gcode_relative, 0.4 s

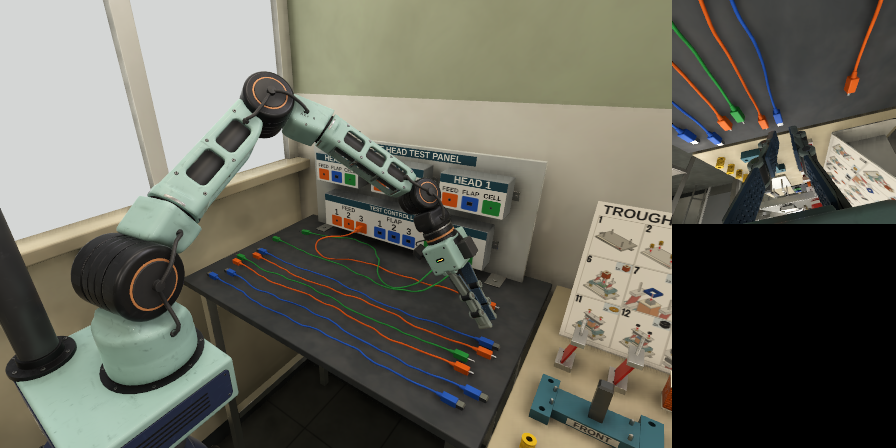R 536 -352 70, 2 -57 -82, 100 4 -1, 21. Base. Camera -134 -508 570, 71 57 -41, 62 -79 -3

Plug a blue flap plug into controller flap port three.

G91 G1 X-3.0 Y-2.9 Z-7.6 A0.1 B0.0 C-1.2 S21.0
